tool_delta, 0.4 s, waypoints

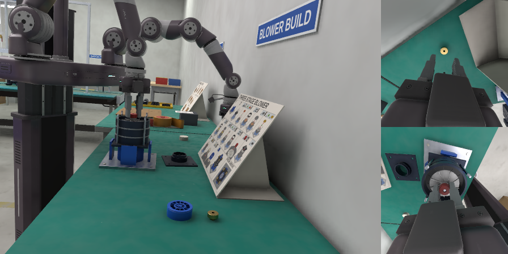R -183 155 982, 0 100 0, -89 0 -45, 26. L 183 238 1239, 0 100 0, -56 0 -83, 43. Base. Camera 326, 2 18 98, 100 -9 0

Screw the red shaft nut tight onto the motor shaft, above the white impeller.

R500499500500500533474 L501500501 B500500499
